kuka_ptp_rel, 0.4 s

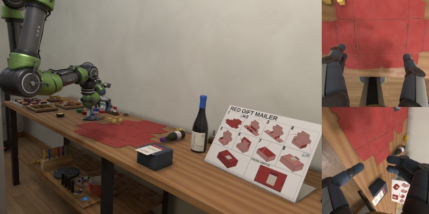R joints -24 -24 124 2 -97 28, 385 -124 166, 67 0 -74, 74 -9 67, 46, tips 0 -32 130, 12 31 131, -12 31 131. L joints -16 -5 107 34 -75 101, 487 56 162, 31 1 -95, 5 -100 1, 126, tips 0 75 145, 12 -74 147, -12 -74 147. Torso joints 792. Base. Camera -256 -1222 463, 67 72 -19, 74 -67 7

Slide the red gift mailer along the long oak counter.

R: PTP_REL {A1 -0.09, A2 -0.12, A3 0.11, A4 -0.02, A5 0.05, A6 0.08}
L: PTP_REL {A1 4.24, A2 12.77, A3 -26.68, A4 3.71, A5 4.93, A6 -1.12}
